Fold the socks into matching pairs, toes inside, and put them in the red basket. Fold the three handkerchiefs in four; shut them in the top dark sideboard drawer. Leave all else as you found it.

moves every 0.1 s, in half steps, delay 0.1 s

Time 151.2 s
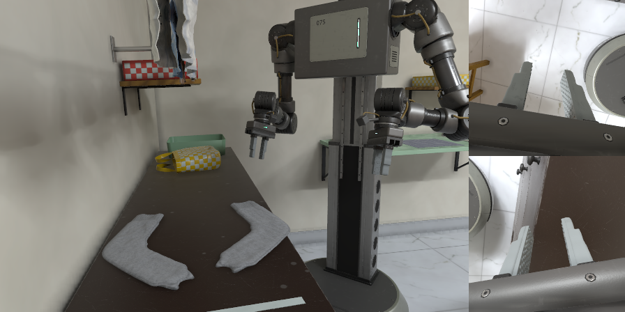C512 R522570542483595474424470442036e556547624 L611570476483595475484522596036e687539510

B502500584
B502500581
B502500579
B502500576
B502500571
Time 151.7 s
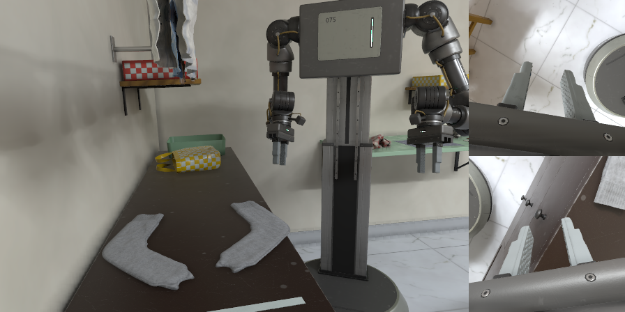C512 R541570515491595470445470422036e548547603 L645570478491595471456523587036e707539533

B502500568
B502500562
R498500501 B502500556
L497500499 B502500549
B501500543
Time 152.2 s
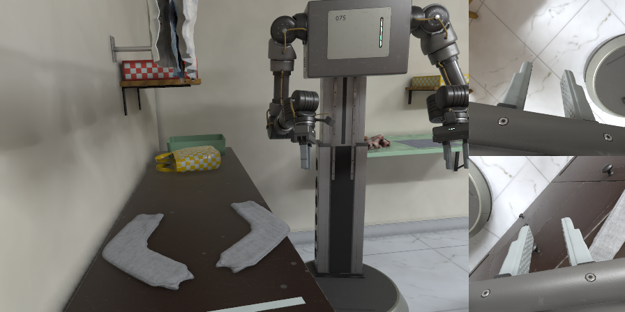C512 R559570499498595469463470412036e547547587 L669570486498595470438523575036e717539554

B501500536
B501500529
B501500520
R498500501 B500500512
L498500499
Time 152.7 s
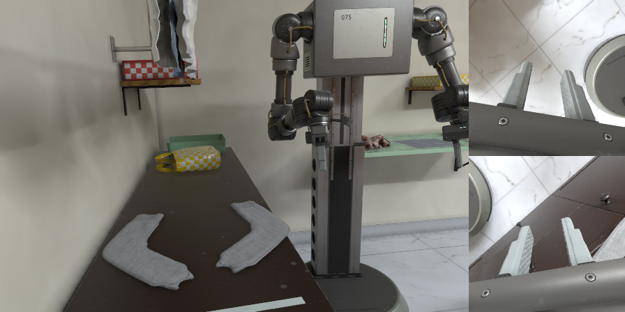C512 R568570493501595469472470409036e547547580 L678570491501595469431523569036e720539563

B505500501
B513500500
B522500500
B530500500
B539500500
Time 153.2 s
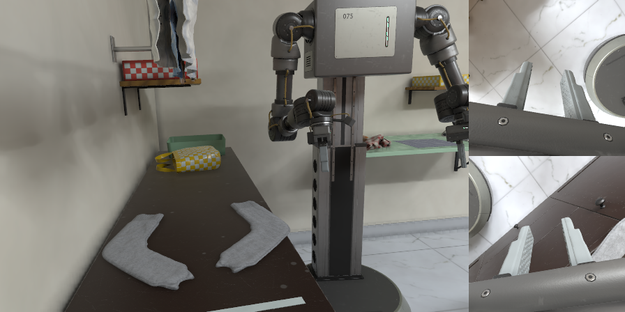C512 R568570485501595469472470409036e548547571 L678570483501595469431523569036e720539554

B546500501
B553500501
B558500501
B562500501
B567500501
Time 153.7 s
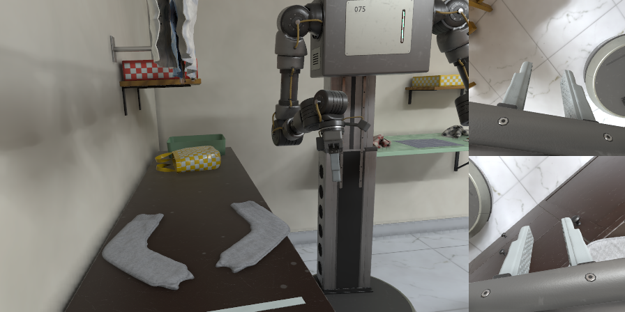C512 R569570456501595469472470409036e548547543 L679570454501595469431523569036e721539526

B569500500
B570500500
B572500500
B572500501
B569500501
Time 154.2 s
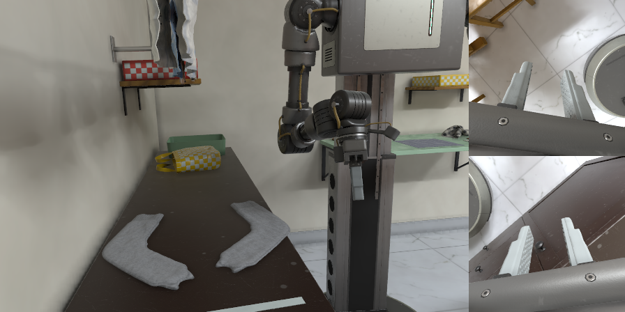C512 R570570418501595469472470409036e549547504 L680570416501595469431523569036e722539488

B565500500
B562500500
B557500500
B551500501
B544500500
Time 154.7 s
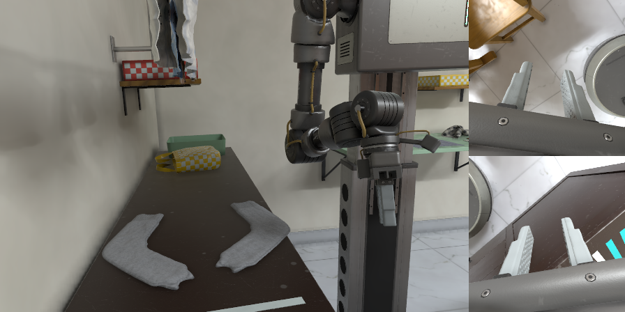C512 R571570386501595469472471409036e550547472 L681570384501595470431522569036e723539456

B537500500
B529500500
B520500500
R499498504 B512500500
B505500499
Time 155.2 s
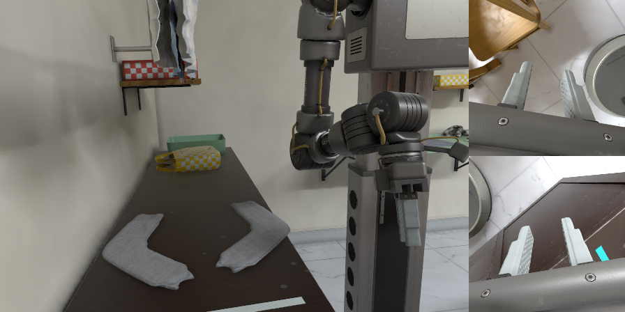C512 R571570372501595469472471408036e551547459 L682570370501595470431522569036e723539443

B500500494
B500500487
B501500479
B502500472
B503500465
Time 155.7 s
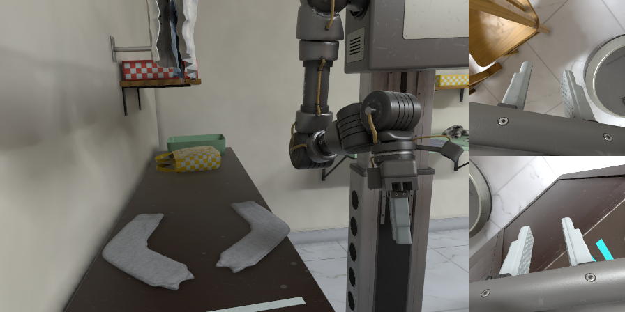C512 R566570374499595469468470410036e550547461 L676570367499595469434523572036e722539436

R498500501 B504500458
B504500452
L498498501 B504500446
B505500440
R498500501500502500500 L497500499 B506500436
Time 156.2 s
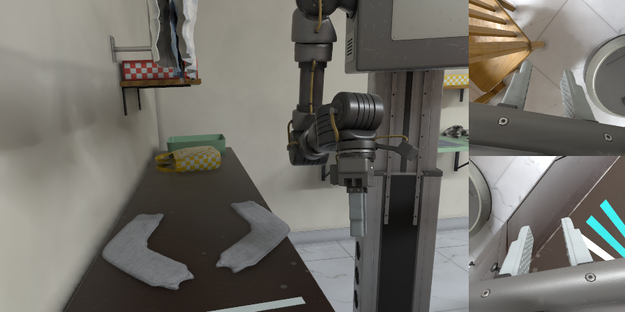C512 R550570384494595469452470418036e550547472 L656570356494595470449523583036e714539415

B506500430
B506500426
B506500423
B506500420
B507500417
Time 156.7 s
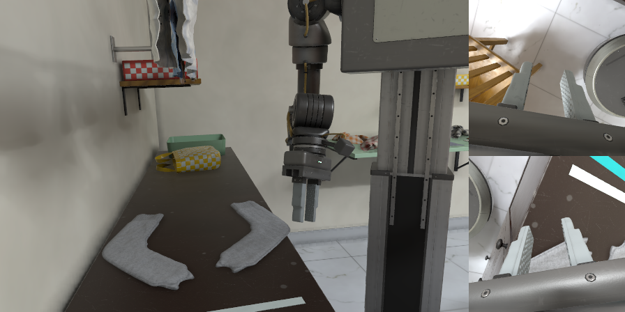C512 R531570401486595472432470433036e553547485 L628570347487595473471523593036e700539394

B507499415
B507499414
B507499413
B507499416
B507499416
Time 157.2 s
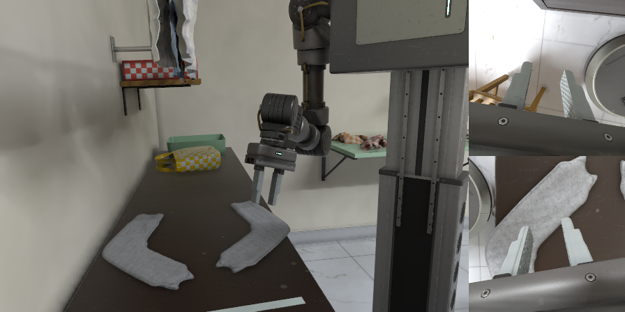C512 R514570428478595478415470457036e561547501 L589570347479595478501523597036e673539369

B507499419
R500500500 B507500419
B506500423
B506500427
B506500431
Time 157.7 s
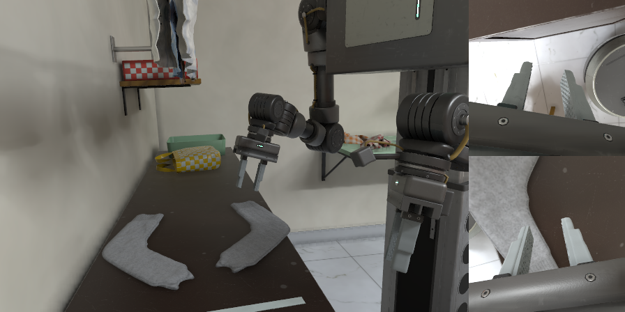C512 R506570460472595486405470487036e576547516 L551570360473595486532523592036e634539352

B505500436
B505500440
B505500446
B504500453
R500500498 B503500459
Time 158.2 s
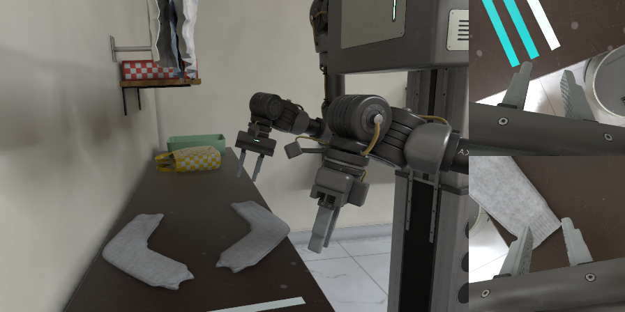C512 R507570482470595492405470507036e587547521 L530570374471595492551523583036e609539349

B503500466
B502500473
L502500498 B501500480
B501500487
R500500498500498500500
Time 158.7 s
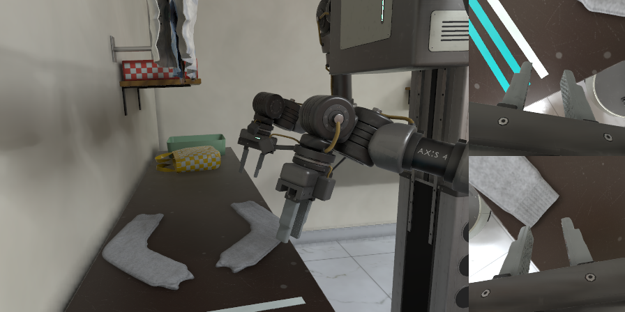C512 R509570491469595495406470516036e592547523 L522570382470595495559523578036e599539350

R500500498
hold
hold
hold
E503502
E518512
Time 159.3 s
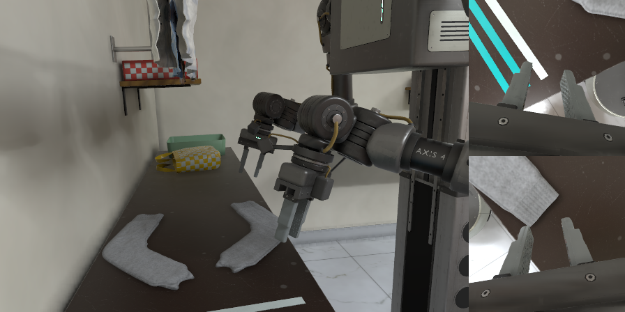C512 R509570491469595495406470515036e592547523 L522570382470595495559523578036e599539350

E543529
E565543
E569546
E551534
hold
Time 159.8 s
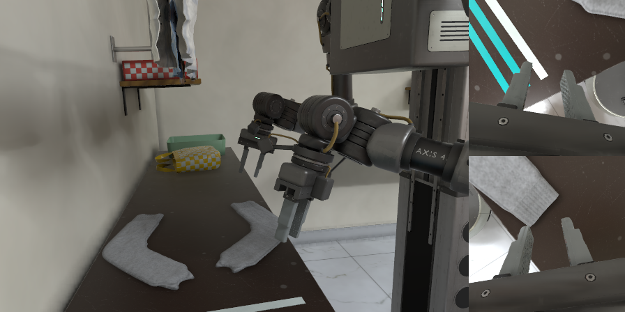C512 R509570491469595495406470515036e592547523 L522570382470595495559523578036e599539350

hold
hold
hold
hold
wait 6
R483498493 L487498506
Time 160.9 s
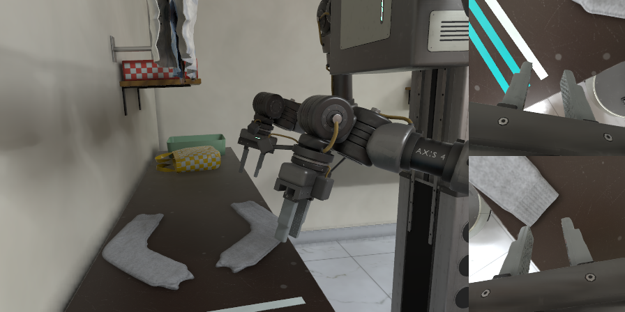C512 R509570491469595495406470515036e592547523 L522570382470595495559523578036e599539350

R464494486502498500500 L469494513
R439490476502496500500 L450492522500500498500
R422488471502494500500 L435490528
R412488467502494500500 L428488531500500498500
R412488467502494500500 L428486531
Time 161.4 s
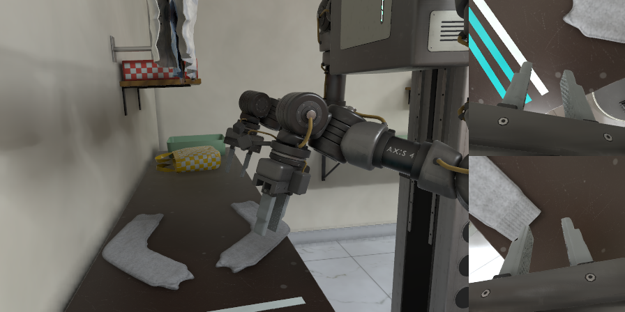C512 R494568485469595495405470512036e576547517 L509568387471596495559522578036e586540356

R414486466502494500500 L428486531500500498500
R414486466502494500500 L430486531
R412486465502494500500 L428486531502500498500
R416486468502496500500 L430488529
R431488475502496502500 L441490525
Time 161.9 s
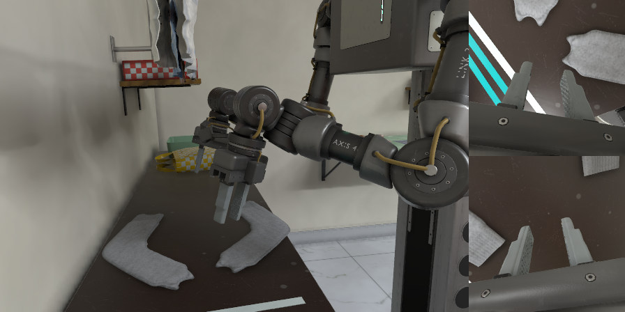C512 R473565477470595496405470507036e554543509 L492565394473596496559520578036e570539369

R451490480502496502500 L458490520500502500500
R474494488 L478494511
hold
hold
hold
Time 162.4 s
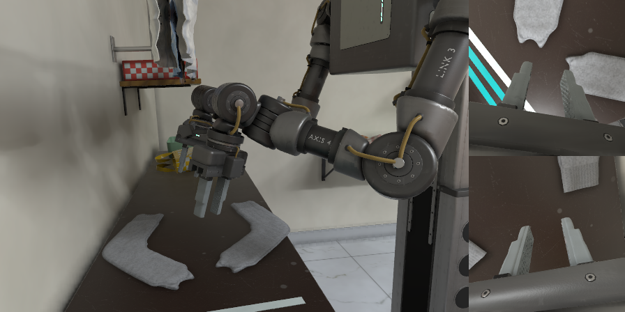C512 R466563474469595496405469505036e548540507 L486564397473596496560520578036e565538373

hold
hold
hold
R500500502
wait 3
R500506500 L500504500e495502493
R500518500e500518500 L500516500e495514493
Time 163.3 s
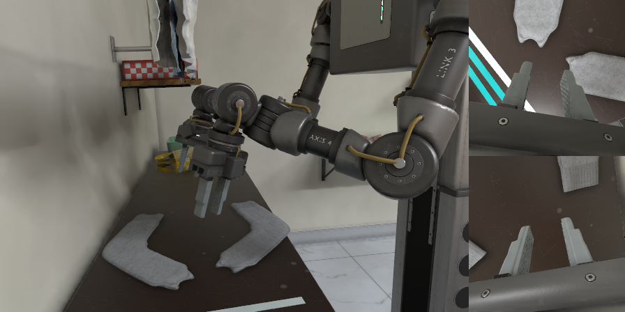C512 R466564474469595496405469505036e548540507 L486564397473596496560520578036e564538372

R500534500e500534500 L500534500e496532497
R500548500e502544502 L500550500e504546503
R500558500e501548504 L500558500e505550507
R500554500e502546502 L500554500e505548505
R500546500e500544500 L502546500e502544500
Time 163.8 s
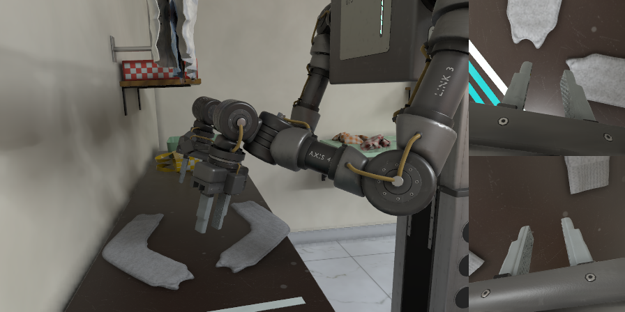C512 R466574474469595496405470505036e548551508 L486574397473596496560520578036e565548373

R500532500e498542498 L500532500e495540493
R500516500e497530495 L500516500e491528490
Le495512495
hold
R502500500
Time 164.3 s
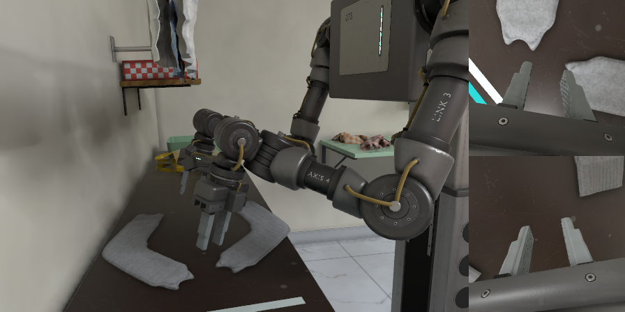C512 R465580474469595496405469505036e548557507 L486580397473596496560520577036e564554372

hold
hold
R488502496501500496500 L491502503501498496500
R475502492501500492500 L483502505501498492500
R460504485502500486500 L470504509502500488500
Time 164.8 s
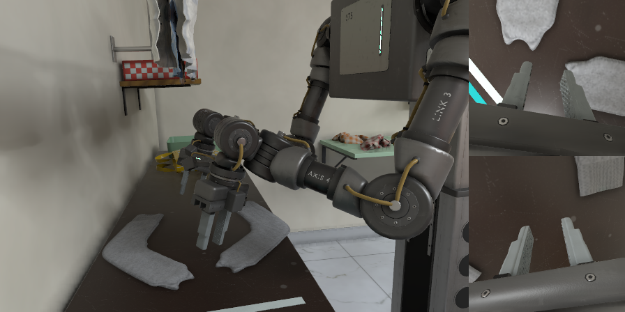C512 R464580474471595496404471505036e545555505 L485580397474597496560519578036e562553374

R450508482503498482500 L462508512503500484500
R446510481503498482500 L460510512503500482500
R448512481503498482500 L462512512501500482500
R450514484503500482500 L464514510501500484500
R452516484503500482500 L466516511503500484500
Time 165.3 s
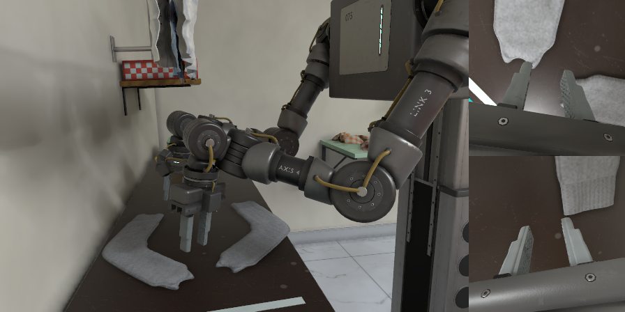C512 R452583470485599498401485503036e529545498 L476582400488599498562509578036e551547385

R454522484503498482500 L466522511502500486500
R458528485501498484500 L466528511502500488500
R465528490500500488500 L472528508502500490500
R477522494501502492500 L483522505501500492500
R488512496 L491512503
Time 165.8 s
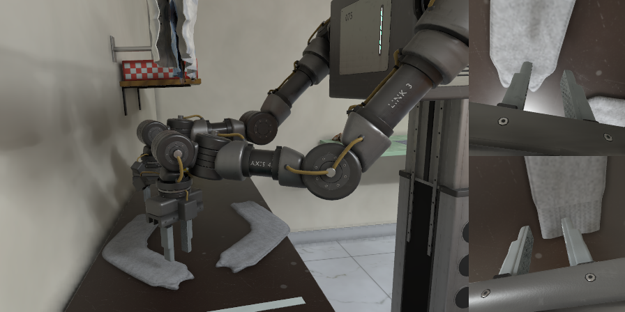C512 R442589467499600500400499502036e514531494 L468588402499600500562500578036e542541394

R496504497500500498500
hold
hold
hold
R502504500 L500502500
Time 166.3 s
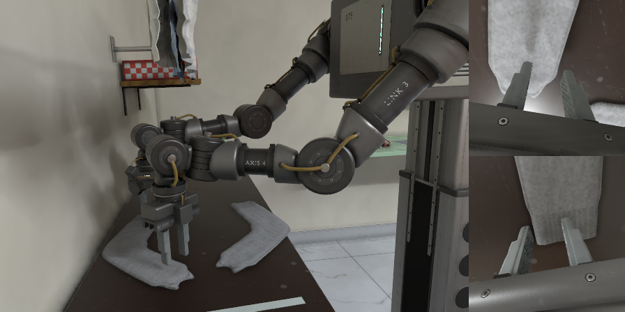C512 R441590466500600500400500503036e513529494 L468589402500600500562500578036e542540395

R504506501 L500506498
R508508501 L500510500
R508510499 L502512500
R506514499 L502512500
R502514500 L500514500
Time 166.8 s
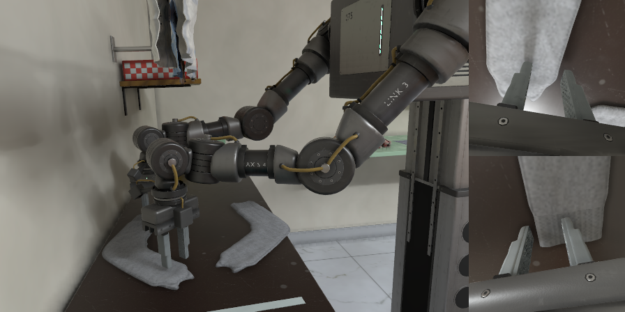C512 R442592466500600500400500503036e514531494 L468592402500600500562500578036e542541396

R502514500 L500514500
R502514500 L500514500
R500512500 L500512500
R500508500 L500508500
L502506500
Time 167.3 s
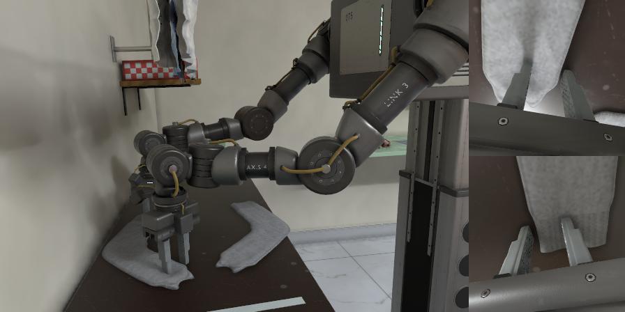C512 R442594466500600500400500503036e514530494 L468594402500600500562500578036e542541397

hold
L500506500
hold
hold
R500506500500500498497 L500506500500500498497
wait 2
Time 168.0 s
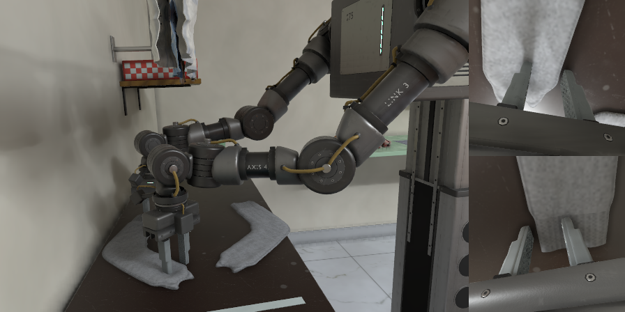C512 R442594466500600500400500503033e514530494 L468594402500600500562500578033e542541397

R502506500500500500497 L502506500500500500497
hold
R502506500500500498497 L502506500502500498497
hold
R502506500500500498497 L502506500500500498497
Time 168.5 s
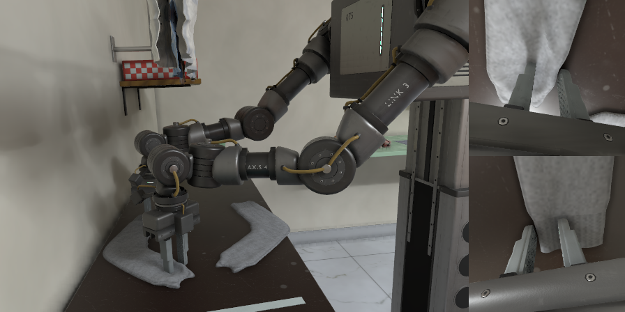C512 R442594466500600500400500503027e514530494 L468594402500600500562500578027e542541397

hold
R502506500500500498497 L502506500500500498497
hold
R502506500500498498497 L502506500500500498497
hold
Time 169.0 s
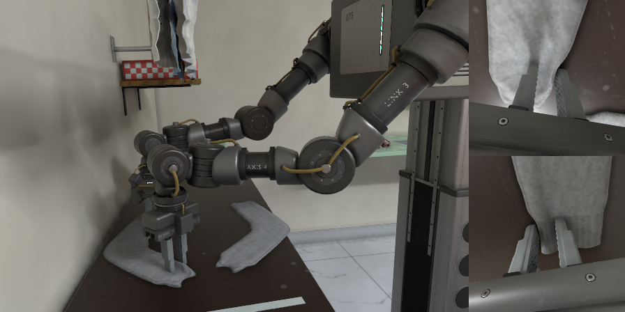C512 R442594466500600500400500503019e514530494 L468594402500600500562501578019e542541397

R502506502500500498497 L500506500500500500497
hold
R502506500500500498497 L502506500502500498497
hold
R502506500500500500497 L502506500500500498497
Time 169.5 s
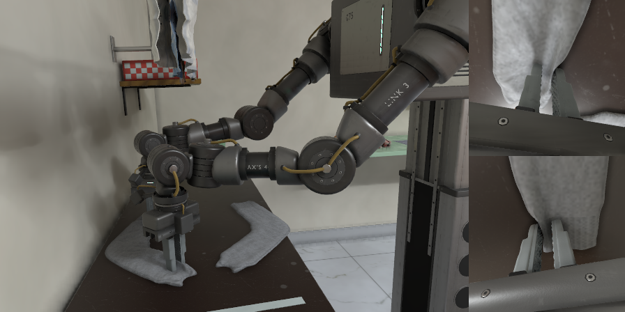C512 R442594466500600500400500502014e514530494 L468594402500600500562500578014e542541397

hold
R502506500500500498497 L502506500500500500497
hold
R500506500500500498497 L500506500500500498497
hold
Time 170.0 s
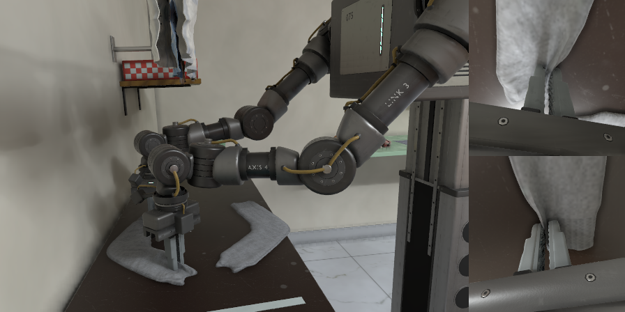C512 R442594466500600500400500503003e514530494 L468594402499600500562501578003e542541397

hold
hold
hold
R502502502499500506504 L502500498499502504500
R504494503498498512500 L502494498498508510500
R510486504496498522500 L502486498497514518500
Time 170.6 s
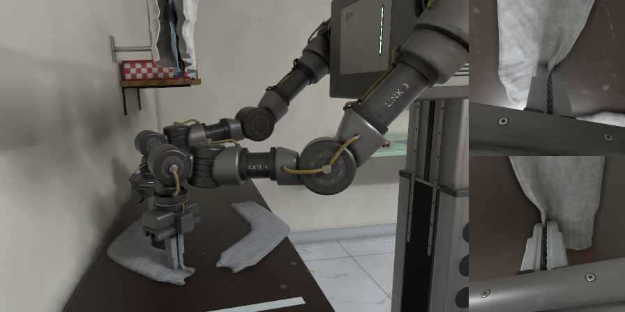C512 R442594466496600500400496502003e517534495 L468594402497600499564502577003e544542396

R513480504497496528500 L504480501496518524500
R517482505497496530500 L506482501494520523500
R520486503498494526500 L506486501491524521500
R520492503498494524500 L504490501489524518500
R522494504498494522500 L504492499489524518500
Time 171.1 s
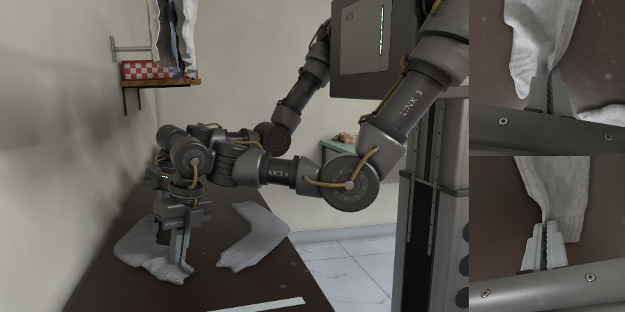C512 R446590467474597497403474499003e530546502 L469590402479598495575519564003e553549391

R523492506498496524500 L506492499489526518500
R527492506500496524500 L506492501489526518500
R527494506500496524500 L508494501489524518500
R530494505498494522500 L506494501491524519500
R530496505498494522500 L506496499489524520500
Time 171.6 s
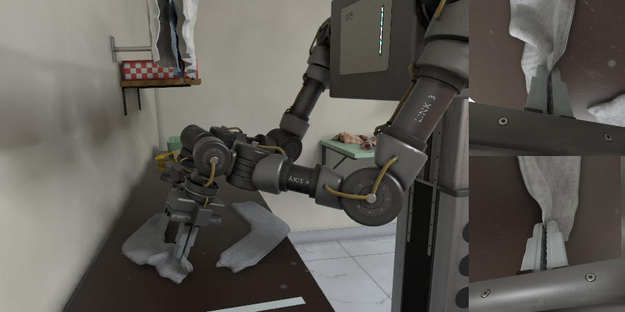C512 R452588468457590496410457496003e538553512 L470588402464593493581535546003e560553387

R532496505498494522500 L506496501489524518500
R528496505499496520500 L506496501491520515500
R524498504500496514500 L504498501494516511500e526510502
L502498500497508508500
hold
